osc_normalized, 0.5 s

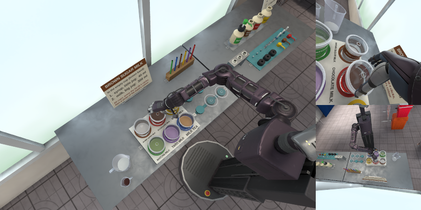R 553 47 176, -1 0 -100, 82 57 0, 81, tips 12 -9 104, 18 87 105, 4 87 105, -11 83 102, -23 87 86. Base. Camera 362 353 1186, 20 -32 -93, -82 -57 2

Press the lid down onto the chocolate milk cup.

[-0.001, -0.002, -0.032, 0.000, 0.000, 0.000, -0.52, 0.004, 0.109, 0.014, 0.001, -0.061, 0.004, 0.001, -0.045, 0.002, -0.001, 0.006, 0.000, 0.000, -0.022, 0.011, 0.000, 0.000, 0.000]
